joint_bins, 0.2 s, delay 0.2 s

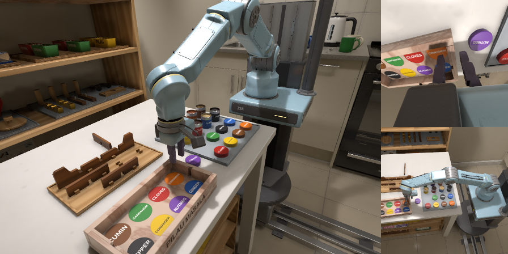R joints -4 59 -11 64 -7 68 62, 719 -15 65, 0 0 -100, -100 -3 0, 27. Torso joints 459. Base. Camera 1078 299 400, -72 -52 -46, -56 82 -3

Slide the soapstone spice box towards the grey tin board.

128 130 128 130 130 123 129 96 128 128 128 128
